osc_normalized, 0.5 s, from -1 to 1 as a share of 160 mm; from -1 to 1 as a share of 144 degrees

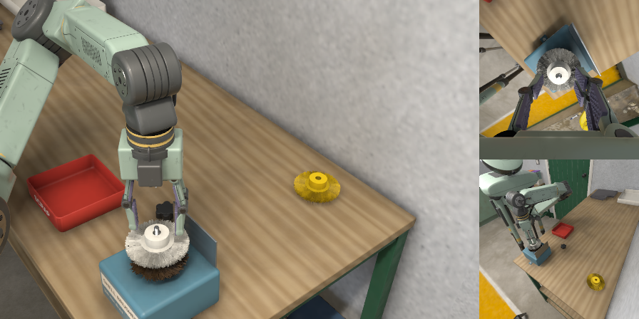R 495 -114 1025, 0 1 -100, 92 -39 0, 56. Base. Camera 312 -715 1610, 37 70 -60, 90 -44 4

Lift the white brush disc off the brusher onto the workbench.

[-0.005, -0.011, -0.130, 0.000, 0.000, 0.000, 0.07, 0.000, 0.000, 0.000]
